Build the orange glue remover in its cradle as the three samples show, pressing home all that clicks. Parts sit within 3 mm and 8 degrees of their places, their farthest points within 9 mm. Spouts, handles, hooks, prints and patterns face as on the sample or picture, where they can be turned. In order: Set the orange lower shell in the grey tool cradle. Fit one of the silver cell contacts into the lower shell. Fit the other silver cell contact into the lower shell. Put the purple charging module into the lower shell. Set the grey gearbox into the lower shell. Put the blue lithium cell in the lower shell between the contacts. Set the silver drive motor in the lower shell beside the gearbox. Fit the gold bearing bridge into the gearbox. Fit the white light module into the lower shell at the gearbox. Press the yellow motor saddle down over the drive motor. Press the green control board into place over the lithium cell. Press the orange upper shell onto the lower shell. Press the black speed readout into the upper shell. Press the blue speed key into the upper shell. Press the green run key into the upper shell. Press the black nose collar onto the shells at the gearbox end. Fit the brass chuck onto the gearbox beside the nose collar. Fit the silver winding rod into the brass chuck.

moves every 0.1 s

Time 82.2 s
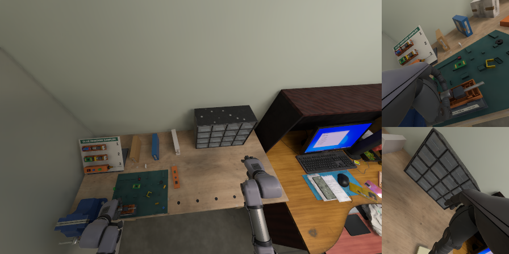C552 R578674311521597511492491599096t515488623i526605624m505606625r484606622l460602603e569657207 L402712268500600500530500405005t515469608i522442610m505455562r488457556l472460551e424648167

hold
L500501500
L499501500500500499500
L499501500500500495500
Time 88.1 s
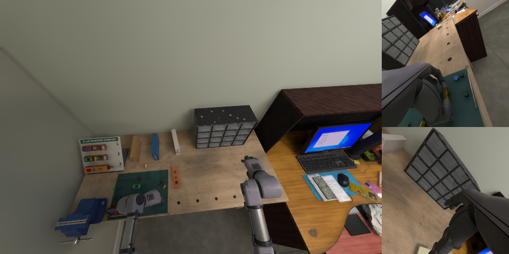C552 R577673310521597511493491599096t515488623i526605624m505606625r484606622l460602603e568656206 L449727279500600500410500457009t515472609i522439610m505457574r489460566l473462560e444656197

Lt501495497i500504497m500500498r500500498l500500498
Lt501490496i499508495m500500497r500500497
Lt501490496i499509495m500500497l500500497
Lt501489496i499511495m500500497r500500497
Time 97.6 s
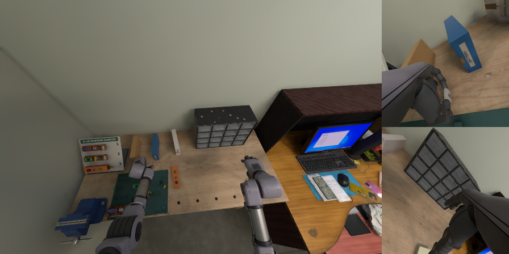C552 R577673310521597511493491599096t515488623i526605624m505606625r484606622l460602603e568656206 L417727337500600500541500409011t515473608i522437610m505457565r488459558l473462553e444641245

L500488494
L499484485r500499498l500499498
L499483469501501501500
L499484454501502501500
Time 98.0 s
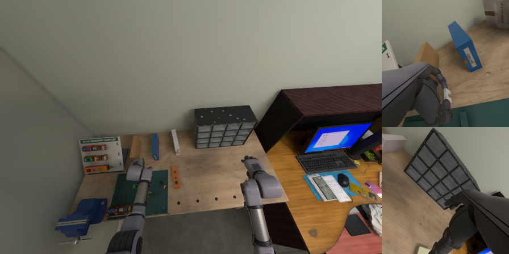C552 R578674311521597511492491599096t515488623i526605624m505606625r484606622l460602603e569657207 L417721329500600501541501409012t515473608i522437610m505456563r488458556l472461551e446650231

L499486446501503500500
L498485444501503500500
L498486442501503500500
L499486441501503500500
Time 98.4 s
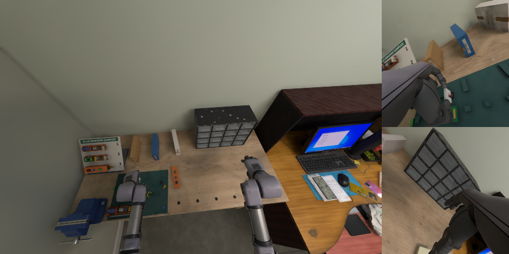C552 R577673310521597510493491599096t515488623i526605624m505606625r484606622l460602603e568656206 L416713305499600503537503407012t515473608i522437610m505456563r488458556l472460551e445656203

L498486442501503500500
L498486443501503500500
L498488443501503500500
L499493450
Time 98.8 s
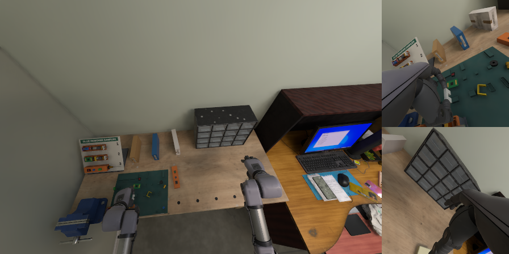C552 R577673310521597510493491599096t515488623i526605624m505606625r484606622l460602603e568656206 L415707280499600505532505406012t515473608i522437610m505456563r488458556l472460551e442654176

L499504465500501500500
L499514482
L500511494
L500504498
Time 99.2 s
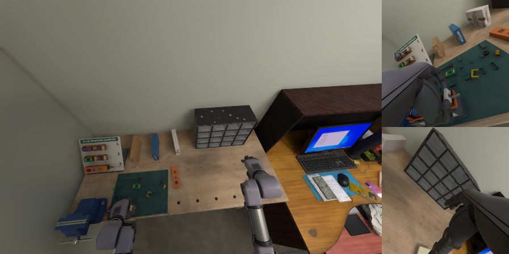C552 R578674311521597511492491599096t515488623i526605624m505606625r484606622l460602603e569657207 L416711270499600505532505405012t515473608i522437610m505456563r488458556l472460551e443652166

hold
hold
L500500500500500499500
L499501500500500495500
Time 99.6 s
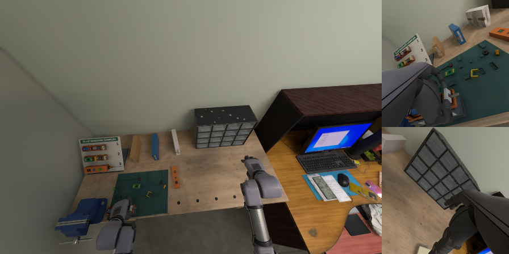C552 R578674311521597511492491599096t515488623i526605624m505606625r484606622l460602603e569657207 L416712270501600505532505405012t515473608i522437610m505456563r488458556l472460551e442652166

L499502500499500491500
L498501500499499490500t503490497m500499499r500499500l500499500
L499501500499499491500
L499503499499499494500
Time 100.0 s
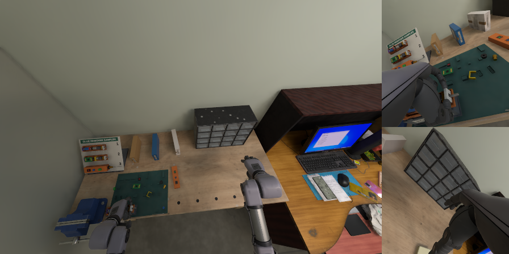C552 R577673310521597510493491599096t515488623i526605624m505606625r484606622l460602603e568656206 L415711270514599504533499406012t515473608i522437610m505455562r488457555l472460551e433649166

L499503500
L498502501
L497501501500500501500
L499501501501500506500
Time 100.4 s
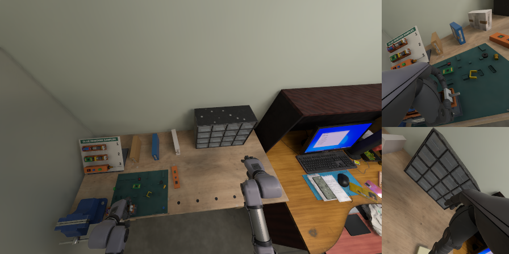C552 R577673310521597511493491599096t515488623i526605624m505606625r484606622l460602603e568656206 L414712270513599504533499406012t516473608i522437610m505455562r488457556l472460551e432649167

L503501500501500511500
L505502500501500514500
L504503499501500513500
L503503499501500508500
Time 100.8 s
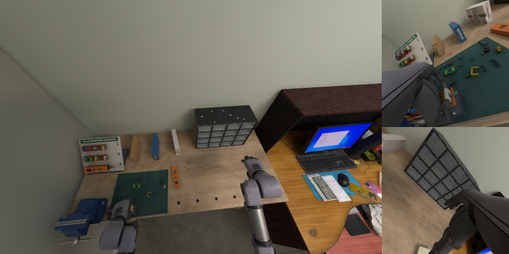C552 R578674311521597511492491599096t515488623i526605624m505606625r484606622l460602603e569657207 L416714270495600505533507406012t515473608i522437610m505455562r488457556l472460551e444652167

hold
hold
hold
hold
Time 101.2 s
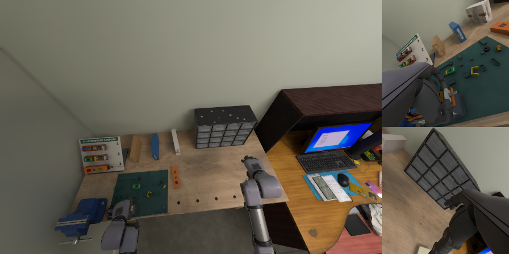C552 R577673310521597511493491599096t515488623i526605624m505606625r484606622l460602603e568656206 L415713270494600506533507406012t516473608i522437610m505455562r488457556l472460551e444651167

hold
hold
L500501500t501494498i499506497
Lt500499500i500501500
Lt500501500i500499500
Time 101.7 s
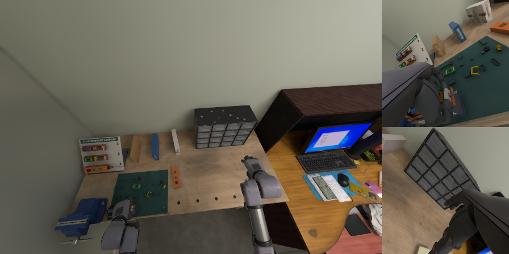C552 R577673310521597511493491599096t515488623i526605624m505606625r484606622l460602603e568656206 L415713270494600506533507406013t515473608i522437610m505455562r488457556l472460551e444651167

L501501500
Lt500502500i500500499
L500498500i500499500
L501488501500501500500t500505501i500496500
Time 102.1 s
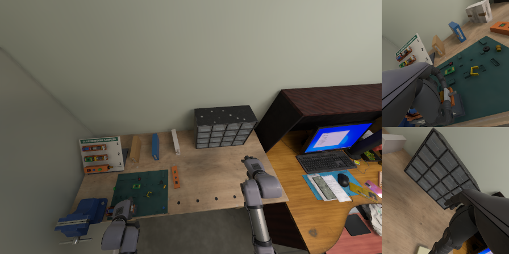C552 R577673310521597511493491599096t515488623i526605624m505606625r484606622l460602603e568656206 L415713270494600506533507406015t515475608i523435610m505455562r488457556l472460551e444651167

L504481505500503498500t500508501i501491500m500501505r500502504l500502503
L514493520499512490500t500505500i501493500m500501506r500501505l500501504
L524511535497522482500t500501500m500500506r500501505l500501504
L528523543495528477500m500500506r500501506l500501505
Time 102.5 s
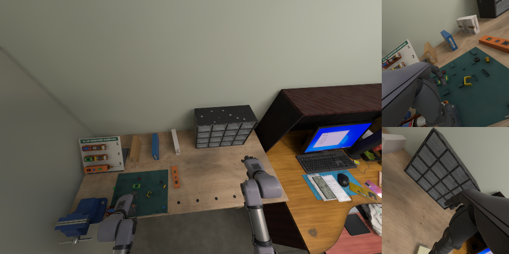C552 R578674311521597511492491599096t515488623i526605624m505606625r484606622l460602603e569657207 L423712278509600503516502401025t515481609i523427610m505456568r488458560l473461555e441654174

L527528541493529477500t500499500m500500505
L519528528495520484500m500501504r500501504l500501503
L510524515498510491500
L505517504499504496500m500500501
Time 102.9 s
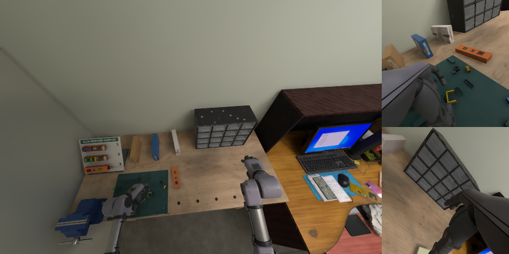C552 R577673310521597511493491599096t515488623i526605624m505606625r484606622l460602603e568656206 L431723290532594490485494401024t515480609i523427610m505457573r489460566l473462559e431655196

Lm500500501
L500501501500500500500
hold
L500501500
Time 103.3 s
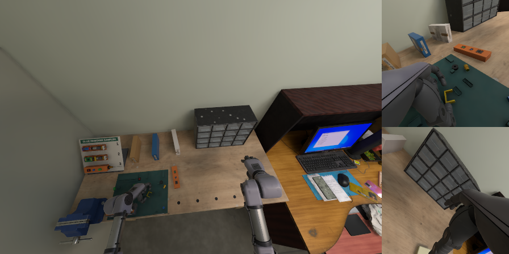C552 R577673310521597510493491599096t515488623i526605624m505606625r484606622l460602603e568656206 L432724290532594489484494401024t515480609i523427610m505457574r489460566l473462559e431654197

L500505502
L501510503500501500500
L501512503
L500510502
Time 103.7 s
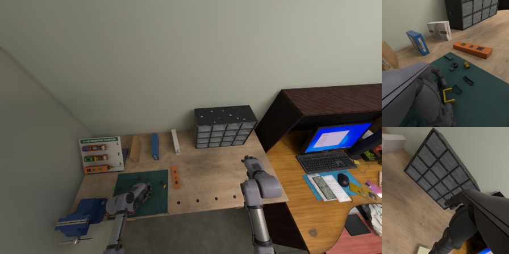C552 R578674311521597511492491599096t515488623i526605624m505606625r484606622l460602603e569657207 L433730291532594489483494402024t515480609i523427610m505457574r489460566l473462559e433656200

L500506500
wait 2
Lt500498500i500502500
Lt500495500i499505500
hold
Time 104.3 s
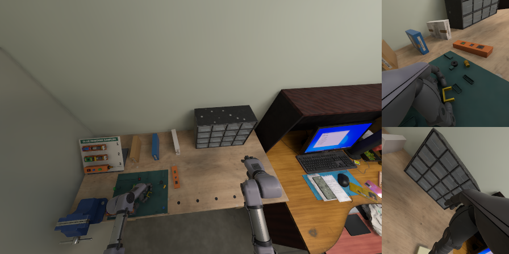C552 R577673310521597510493491599096t515488623i526605624m505606625r484606622l460602603e568656206 L432729291532594489483494402021t515479609i523429610m505457574r489460566l473462559e432655201

Li499505500
Lt500498500i499505500
Li499505500
Lt500501500i500501500
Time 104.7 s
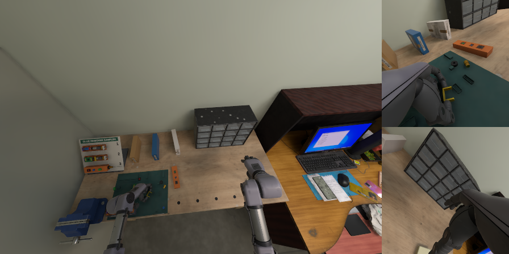C552 R577673310521597511493491599096t515488623i526605624m505606625r484606622l460602603e568656206 L432729291532594489483494402015t515475609i523435610m505457574r489460566l473462559e432655201

Lt501496498i500505497m500500499r500500499
Lt501489496i499511494m500500497r500500497l500500498
Lt502484494i499515492
Li499514493m500500497r500500497l500500497
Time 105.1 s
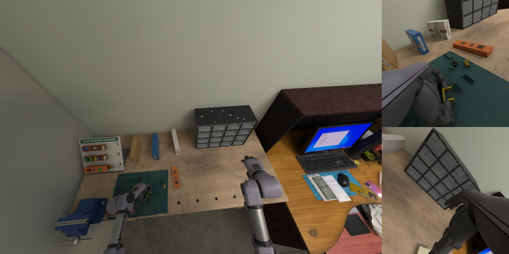C552 R577673310521597510493491599096t515488623i526605624m505606625r484606622l460602603e568656206 L432729291532594489483494402013t515474608i522436609m505457572r489460563l473462558e432655201

Lt502483494i499516492m500500497r500500497
Lm500500497l500500498
Lt502484494m500500497r500500497l500500498
Lm500500497l500500498
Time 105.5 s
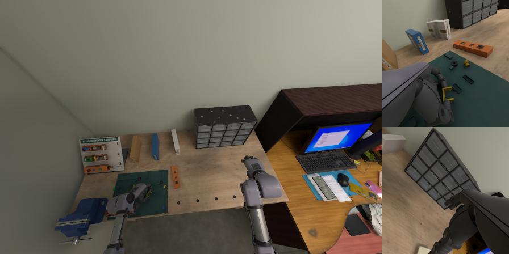C552 R577673310521597510493491599096t515488623i526605624m505606625r484606622l460602603e568656206 L432729291532594489483494402013t515474608i522436610m505456568r489460560l473462555e432655201

L500499500m500500497r500499497l500499498
L500497500
L500493500m500500497r500499498l500499498
L500485500
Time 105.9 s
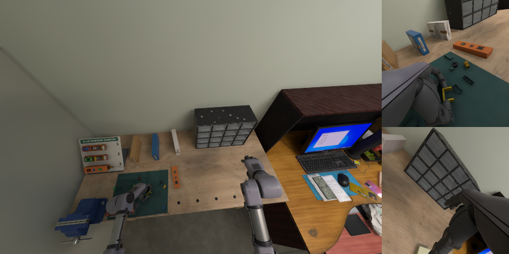C552 R578674311521597511492491599096t515488623i526605624m505606625r484606622l460602603e569657207 L433729291532594489484494402013t515474608i522436610m505456565r488459557l473461553e433656200

L500477499500500501500
L498470498502499506500m500499499r500499499l500499499
L497466496504497512500
L491469489507494522500
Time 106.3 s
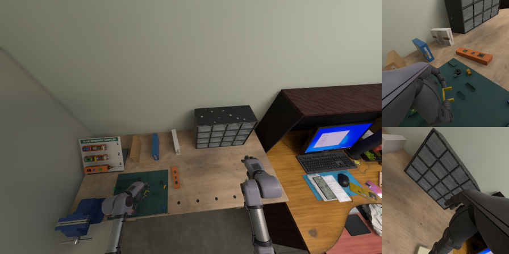C552 R577673310521597510493491599096t515488623i526605624m505606625r484606622l460602603e568656206 L431715291523597493486496401013t515474608i522436610m505456563r488458556l472460551e434655193

L484474483509491531500
L480482480509490536500
L479488481509490538500
L481492483507491536500
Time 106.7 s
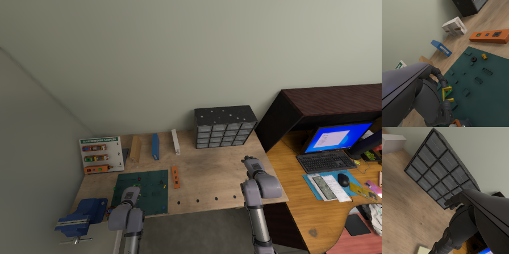C552 R577673310521597510493491599096t515488623i526605624m505606625r484606622l460602603e568656206 L420706283473596506500506400013t515474608i522436610m505455563r488457556l472460551e453654179

L485495485504493531500
L485496487503493529500
L484498486503493530500
L483498485502494531500
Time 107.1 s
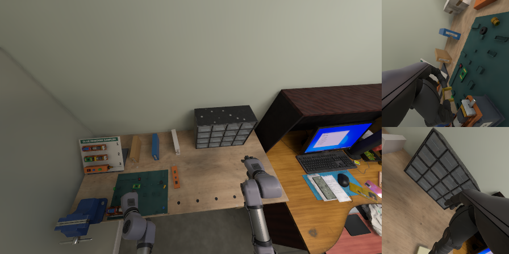C552 R578674311521597511492491599096t515488623i526605624m505606625r484606622l460602603e569657207 L412704276433574504508513401013t515474608i522436610m505455563r488457556l472460551e460654173

L480500485501494531500
L476504483501493531500
L477510484501494526500
L486518491500497515500
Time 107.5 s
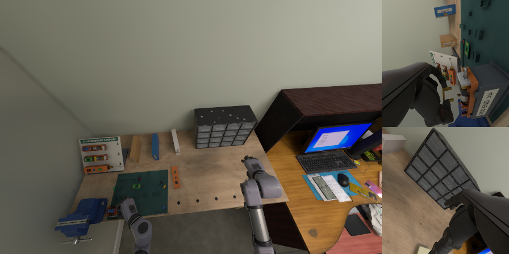C552 R578674311521597511492491599096t515488623i526605624m505606625r484606622l460602603e569657207 L402705269408539497511518402013t515474608i522436610m505455563r488457556l472460551e452654174

L496519498500499506500
L500512500
hold
hold
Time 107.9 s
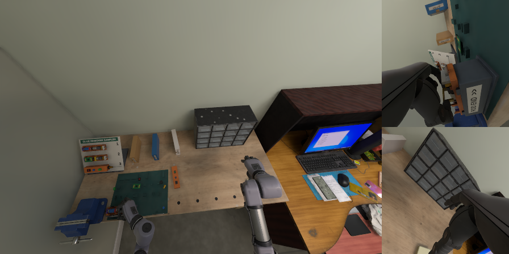C552 R578674311521597511492491599096t515488623i526605624m505606625r484606622l460602603e569657207 L401710268406534496511519402013t515474608i522436610m505455563r488457556l472460551e450655177

hold
L501500500498500501500
L501502501496500505500
L501503502494500509500
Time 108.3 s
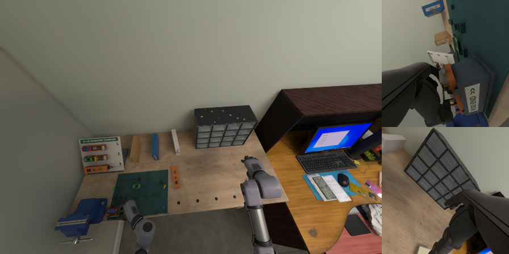C552 R577673310521597510493491599096t515488623i526605624m505606625r484606622l460602603e568656206 L400709269404529495510515402013t515474608i522436610m505455563r488457556l472460551e449654178

L501502502492500511500
L500502502493500509500
L500504500
L500503499
